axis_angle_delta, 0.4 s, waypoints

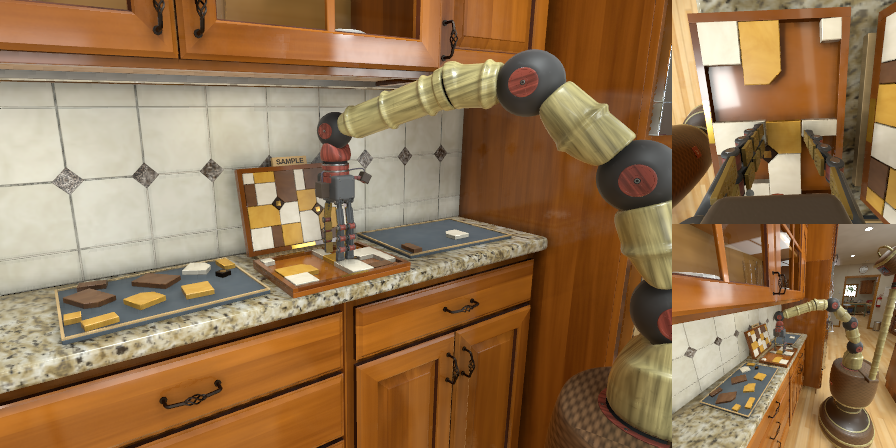R 690 57 46, 0 0 -100, 94 -33 0, 61. Base. Camera 39 847 351, 62 -75 -23, -77 -63 -2

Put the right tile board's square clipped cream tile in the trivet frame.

position: -8.3 -11.9 2.2; gripper: 6.1
base: 0.0 0.0 0.0
